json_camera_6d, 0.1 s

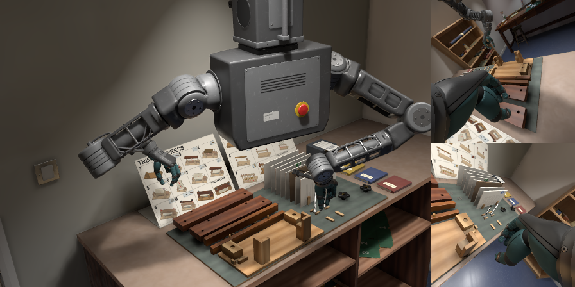R 387 218 1659, 6 92 38, 50 -36 79, 24, tips 15 27 125, 23 66 125, 6 67 125, -10 40 66. L -186 148 1776, 7 92 39, -98 -1 19, 23, tips 15 -28 124, 24 -66 125, 6 -65 125, -10 -40 66. Base. Camera 1059, -6 -92 -39
{"right": {"position": [0.387, 0.218, 1.659], "rotation": [-0.866, -0.147, 0.478, 0.497, -0.360, 0.790], "gripper": 0.024, "thumb": [0.015, 0.027, 0.125], "index": [0.023, 0.066, 0.125], "middle": [0.006, 0.067, 0.125], "ring": [-0.010, 0.040, 0.066]}, "left": {"position": [-0.186, 0.148, 1.776], "rotation": [-0.173, 0.397, -0.901, -0.983, -0.007, 0.186], "gripper": 0.023, "thumb": [0.015, -0.028, 0.124], "index": [0.024, -0.066, 0.125], "middle": [0.006, -0.065, 0.125], "ring": [-0.010, -0.040, 0.066]}, "base": [0.000, 0.000, 0.000]}

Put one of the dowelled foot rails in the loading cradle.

{"right": {"position": [0.386, 0.218, 1.659], "rotation": [-0.866, -0.147, 0.478, 0.497, -0.360, 0.790], "gripper": 0.024, "thumb": [0.015, 0.027, 0.125], "index": [0.024, 0.066, 0.126], "middle": [0.006, 0.066, 0.126], "ring": [-0.010, 0.040, 0.066]}, "left": {"position": [-0.186, 0.148, 1.776], "rotation": [-0.174, 0.396, -0.902, -0.983, -0.008, 0.186], "gripper": 0.023, "thumb": [0.015, -0.028, 0.124], "index": [0.024, -0.066, 0.125], "middle": [0.006, -0.066, 0.125], "ring": [-0.010, -0.040, 0.067]}, "base": [0.009, -0.038, 0.113]}
